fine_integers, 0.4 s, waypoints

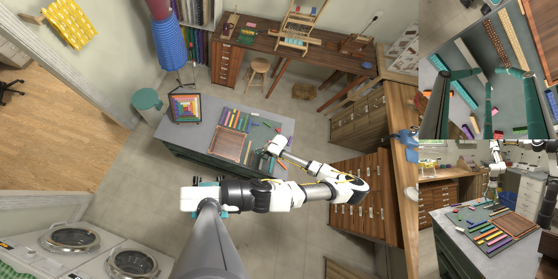R 321 -431 64, 1 3 -100, 98 18 2, 38, tips 0 -25 199, 22 12 200, -22 13 200. Base. Camera 30 -12 1165, 36 0 -93, -1 -100 -1
32113,-43110,6351,-20037,-24064,-455,3837,0,-2543,19944,2225,1250,19967,-2243,1277,19985,0,0,0

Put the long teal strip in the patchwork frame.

27751,-53400,5166,-20126,-24153,-6,3825,0,-2538,19947,2190,1292,19956,-2235,1281,19991,2,12,1
